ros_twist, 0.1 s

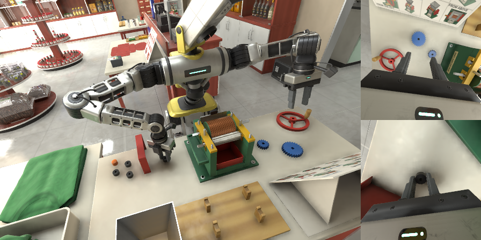R 274 -220 24, 0 0 -100, 61 79 0, 28. L 344 327 233, 20 1 -98, 4 -100 0, 50. Base. Camera 809 -192 661, -77 10 -63, 21 97 -11

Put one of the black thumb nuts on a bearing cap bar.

right_twist: {linear: {x: 0.003, y: 0.003, z: 0.050}, angular: {x: 0.00, y: 0.00, z: 0.00}}
right_gripper: {position: 0.000}
left_twist: {linear: {x: 0.000, y: 0.000, z: 0.000}, angular: {x: 0.00, y: 0.00, z: 0.00}}
left_gripper: {position: 0.050}
cmd_vel: {linear: {x: 0.000, y: 0.000}, angular: {z: 0.00}}
